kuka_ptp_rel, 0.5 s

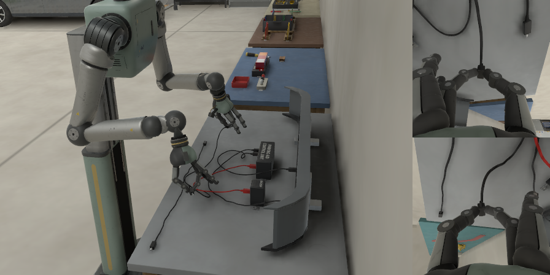R joints -22 12 10 126 -21 -90 -13, 380 -364 108, 25 -27 -93, 85 52 7, 6, tips 0 -12 143, 23 84 143, 0 12 146, -23 89 140. L joints -2 19 -28 119 -9 -108 11, 410 190 111, 16 27 -95, -88 47 -1, 6, tips 0 12 143, 23 -78 145, 0 -12 145, -23 -79 145. Torso joints 938. Base. Camera 754 -1607 896, -22 88 -42, 97 22 -4

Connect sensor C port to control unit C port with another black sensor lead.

R: PTP_REL {A1 4.07, A2 5.56, A3 -17.44, A4 0.38, A5 -4.03, A6 2.29, A7 4.52}
R: GRIP(0.0)
R: SET_middle({middle_x 0.0, middle_y -0.1, middle_z -2.0})
L: PTP_REL {A1 4.83, A2 -3.49, A3 3.58, A4 -3.06, A5 -6.69, A6 4.83, A7 -18.92}
L: GRIP(0.0)
